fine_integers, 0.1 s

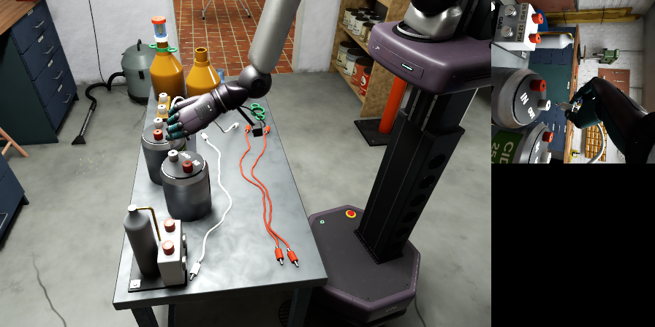R 708 -17 244, 57 -53 -62, 75 64 14, 4, tips 17 33 124, 16 59 125, 7 45 63, -10 43 56, -22 42 51. Base. Camera 754 671 726, -24 -72 -65, -95 32 0
70786,-1655,24385,10138,20178,-3039,389,1697,3327,12382,1567,5917,12517,682,4514,6267,-1012,4343,5563,-2182,4198,5082,0,0,0

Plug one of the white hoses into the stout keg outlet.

71033,-1937,23885,9547,20812,-4417,0,1973,6505,10859,2234,2750,10866,667,4524,6229,-1020,4349,5530,-2136,4197,5114,-12,14,-1
